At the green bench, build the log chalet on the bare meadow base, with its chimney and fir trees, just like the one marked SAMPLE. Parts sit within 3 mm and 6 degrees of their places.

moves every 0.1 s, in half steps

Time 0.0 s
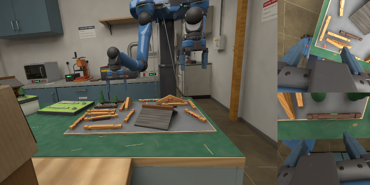C514 R464551477500600500400500493094e505517541 L566520428500600500400500493094e596478500

hold
R500492500495500503500
R498482497487500509500
R498466497482500510500
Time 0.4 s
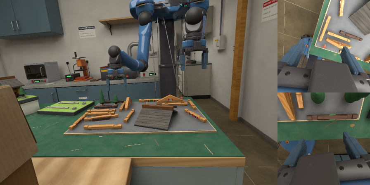C514 R464548477496600494400495493094e506518543 L566520428500600500400500493094e596478500

R498450497481500511500 L501498502
R498450497484500511500
R499462498488500508500
R499478498
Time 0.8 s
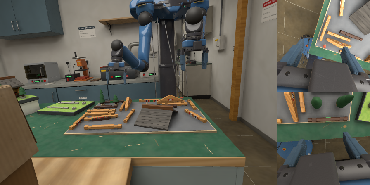C514 R463539476489598483401488494094e508519546 L566520428500600500400500493094e596478500

R499492498498500501500
hold
hold
hold
B502499500
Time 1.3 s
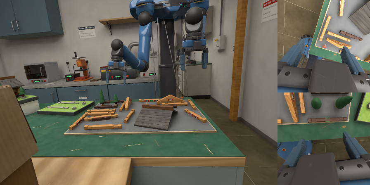C514 R463538476489598483401487494094e508519546 L566520428500600500400500493094e596478500

B506495501
B512489503
B518484504
B523481504
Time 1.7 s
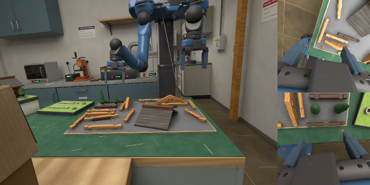C514 R461538471488598482401487493094e504519540 L564519424500600500400500492094e593478495

B527478505
B530475506
B531473506
B531474506
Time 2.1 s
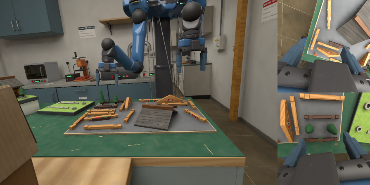C514 R453538456489598482401487492094e495519525 L557520411500600500400500490094e585478482

B530475506
B527477505
B524479504
B520483504
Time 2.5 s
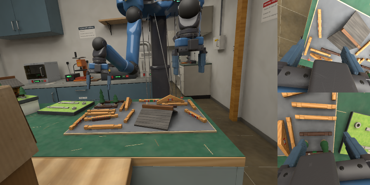C514 R445539439489598482401488490094e487519511 L549520396500600500401500489094e577478469

B515488503
B509493502
hold
hold
